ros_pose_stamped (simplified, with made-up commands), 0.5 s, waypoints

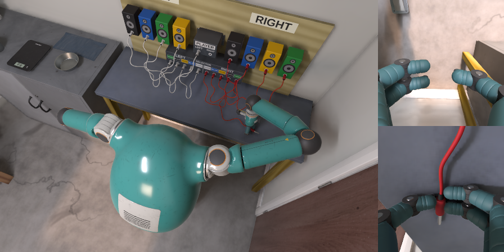R 400 -338 861, -2 -18 -98, 99 -15 0, 8, tips 0 -14 130, 12 11 130, -12 11 131. L 195 345 537, -1 0 -100, 1 100 0, 26, tips 0 22 130, 12 -21 131, -12 -21 131. Base. Camera -243 -223 1978, 43 16 -89, 36 -93 1
right_pose: {position: {x: 0.4003, y: -0.3384, z: 0.8613}, orientation: {x: 0.756, y: 0.648, z: -0.069, w: 0.061}}
right_gripper: {position: 0.0084}
right_thumb: {thumb_x: 0.0000, thumb_y: -0.0143, thumb_z: 0.1301}
right_index: {index_x: 0.0115, index_y: 0.0114, index_z: 0.1301}
right_middle: {middle_x: -0.0115, middle_y: 0.0110, middle_z: 0.1313}
left_pose: {position: {x: 0.1951, y: 0.3446, z: 0.5372}, orientation: {x: -0.004, y: -1.000, z: -0.002, w: 0.003}}
left_gripper: {position: 0.0263}
left_thumb: {thumb_x: 0.0000, thumb_y: 0.0221, thumb_z: 0.1295}
left_index: {index_x: 0.0115, index_y: -0.0211, index_z: 0.1307}
left_middle: {middle_x: -0.0115, middle_y: -0.0214, middle_z: 0.1306}
base: {forward: 0.0000, left: 0.0000, turn_left: 0.000}

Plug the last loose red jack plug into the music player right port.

right_pose: {position: {x: 0.4001, y: -0.3380, z: 0.8605}, orientation: {x: 0.754, y: 0.650, z: -0.073, w: 0.065}}
right_gripper: {position: 0.0068}
right_thumb: {thumb_x: 0.0000, thumb_y: -0.0158, thumb_z: 0.1296}
right_index: {index_x: 0.0115, index_y: 0.0046, index_z: 0.1303}
right_middle: {middle_x: -0.0115, middle_y: 0.0110, middle_z: 0.1303}
left_pose: {position: {x: 0.1953, y: 0.3444, z: 0.5371}, orientation: {x: -0.004, y: -1.000, z: -0.005, w: 0.006}}
left_gripper: {position: 0.0266}
left_index: {index_x: 0.0115, index_y: -0.0221, index_z: 0.1301}
left_middle: {middle_x: -0.0115, middle_y: -0.0226, middle_z: 0.1302}
